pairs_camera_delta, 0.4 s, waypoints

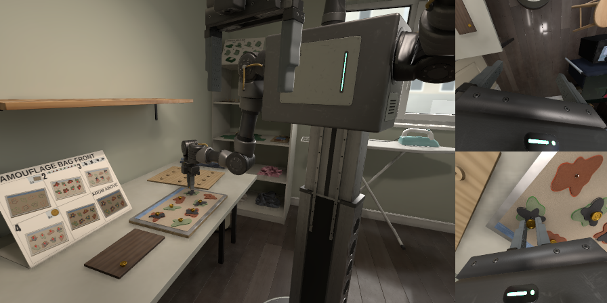R -191 180 1238, -2 97 23, 59 20 -78, 19. L 24 -91 317, -2 97 23, 72 18 -67, 110. Base. Camera 524, 2 -97 -23

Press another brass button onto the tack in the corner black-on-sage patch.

R: position x=-1 y=+22 z=+5 rotation rx=+0.1 ry=+0.9 rz=+0.2 grip=-19 | L: position x=+1 y=+0 z=+0 | base forward=+0 left=+0 turn_left=+0.1
